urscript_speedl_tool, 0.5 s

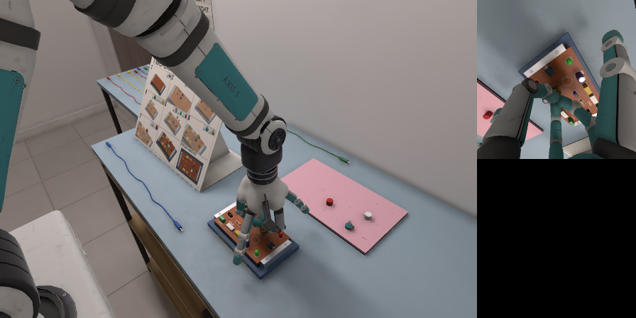R 17 543 454, -1 100 0, -63 0 78, 1, tips 0 -7 133, 101 -33 139, 6 7 134, -6 7 133, -101 -33 139. Base. Camera 1403, -4 61 79, 100 7 0

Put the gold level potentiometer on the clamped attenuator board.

speedl(in_tool([-0.001, 0.000, 0.004, -0.04, -0.03, -0.12]), a=5)
rq_move(255)
set_thumb([0.000, 0.000, 0.000])
set_index([0.000, 0.000, 0.000])
set_middle([0.000, 0.000, 0.000])
set_ring([0.000, 0.000, 0.000])
set_little([0.000, 0.000, 0.000])
set_base([0.000, 0.000, 0.000])
